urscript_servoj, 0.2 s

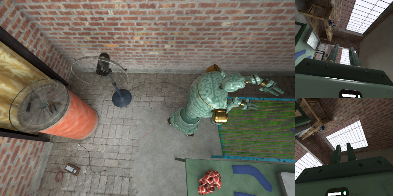R joints 19 -6 -45 100 -52 -80 103, 531 -49 1059, 95 -31 3, 29 92 27, 19. L joints 60 3 -31 122 45 -86 -42, 515 -27 1351, 78 -63 1, 1 2 100, 34. Torso joints 378. Base. Camera -495 -583 2359, -7 40 -91, 100 8 -4
servoj([0.3330, -0.1069, -0.7931, 1.7418, -0.9158, -1.3905, 1.7991]) # right
rq_move(211) # right
servoj([1.0470, 0.0598, -0.5440, 2.1285, 0.7912, -1.4935, -0.7264]) # left
rq_move(177) # left
set_torso([0.378])
set_base([0.000, 0.000, 0.0000])

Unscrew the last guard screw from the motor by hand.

servoj([0.3280, -0.1120, -0.7856, 1.7406, -0.9267, -1.3771, 2.2482]) # right
set_base([0.000, 0.000, -0.0002])
